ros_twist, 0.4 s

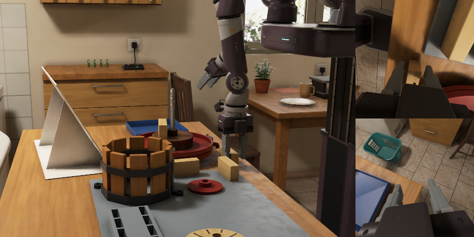R 243 -456 165, 38 -57 -73, -82 -57 1, 54. L 310 98 40, 0 0 -100, 100 9 0, 42. Base. Camera 782 1371 465, -22 -95 -23, -97 23 1

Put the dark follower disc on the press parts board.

right_twist: {linear: {x: 0.000, y: 0.000, z: 0.000}, angular: {x: 0.00, y: 0.00, z: 0.00}}
right_gripper: {position: 0.054}
left_twist: {linear: {x: 0.015, y: -0.028, z: 0.109}, angular: {x: -0.04, y: -0.15, z: -0.50}}
left_gripper: {position: 0.042}
cmd_vel: {linear: {x: 0.000, y: 0.000}, angular: {z: 0.000}}
